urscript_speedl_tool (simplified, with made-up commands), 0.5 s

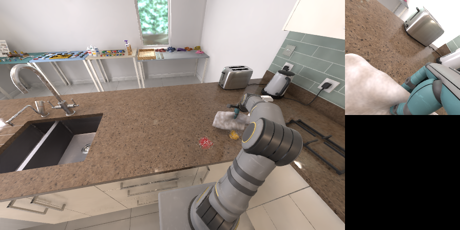R 391 495 527, 0 100 1, 44 -1 90, 7, tips 9 23 105, 18 41 105, 4 44 106. Base. Head -9 43. Camera 620, 0 68 73, 100 0 0

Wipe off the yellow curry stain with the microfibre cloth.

speedl(in_tool([-0.032, -0.035, -0.001, 0.00, 0.00, 0.00]), a=5)
rq_move(255)
set_thumb([0.000, 0.000, 0.000])
set_index([0.000, 0.000, 0.000])
set_middle([0.000, 0.000, 0.000])
set_base([0.000, 0.000, 0.000])
set_head([0.00, 0.00])
